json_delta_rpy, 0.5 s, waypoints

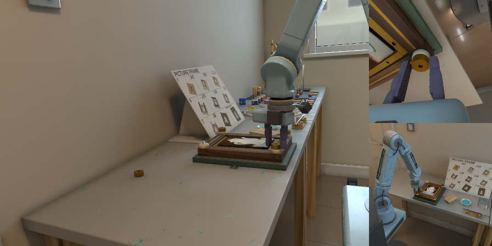R 330 -119 67, 1 0 -100, -93 37 0, 32. Base. Camera 203 691 304, 44 -87 -20, -90 -43 -7

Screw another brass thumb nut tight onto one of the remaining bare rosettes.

{"arm": {"position": {"x": 2.2, "y": -15.9, "z": -0.1}, "rotation": {"roll": -0.1, "pitch": 0.0, "yaw": 62.1}}, "base": {"forward": 0.0, "left": -0.2, "turn_left": 0.0}}
